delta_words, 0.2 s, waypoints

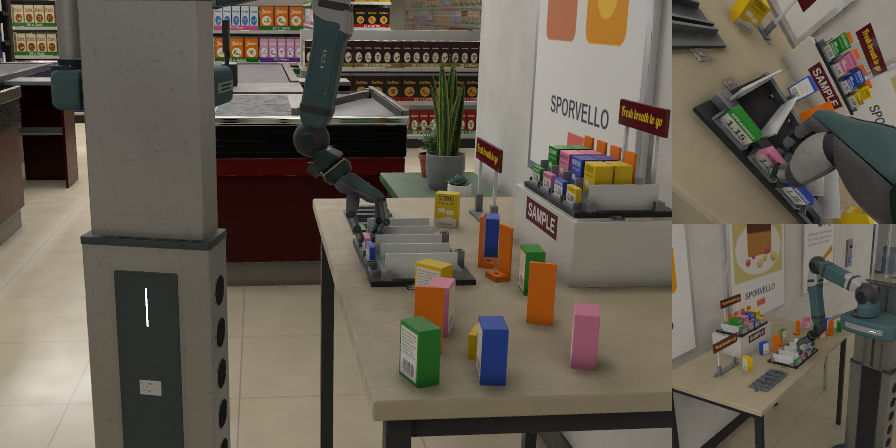R 70 458 1751, 4 97 -24, 100 -2 10, 8, tips 15 33 124, 21 57 126, 4 57 125. Base. Camera 1348, 0 24 97, 100 -1 0

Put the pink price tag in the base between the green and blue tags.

R right 0 open 2t500498500i500502500m500502500 B500500500
